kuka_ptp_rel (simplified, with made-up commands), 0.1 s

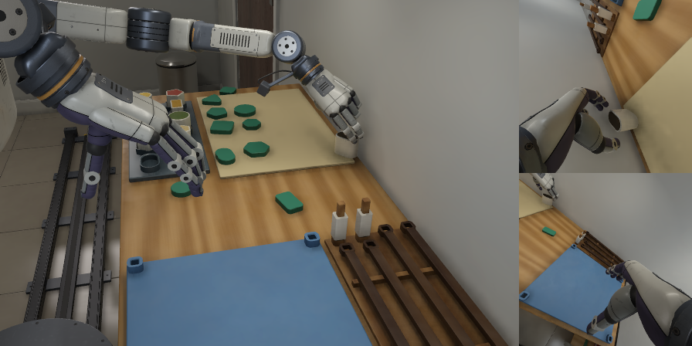R joints 54 116 -37 131 -81 61 -154, 371 -414 273, 0 0 -100, 100 0 0, 96, tips 15 -12 123, 21 106 124, 4 106 125, -13 107 122, -28 104 102. L joints 77 9 -76 36 94 -41 -78, 812 54 73, 57 9 -82, -15 99 0, 66, tips 15 -6 124, 23 -87 125, 6 -87 125, -10 -41 66, -21 -39 60. Torso joints 618. Base. Camera 397 -931 582, 18 84 -51, 98 -21 -1

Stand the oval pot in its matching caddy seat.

L: PTP_REL {A1 -0.69, A2 -0.50, A3 0.48, A4 -1.05, A5 0.17, A6 0.40, A7 -1.21}
L: GRIP(66.1)
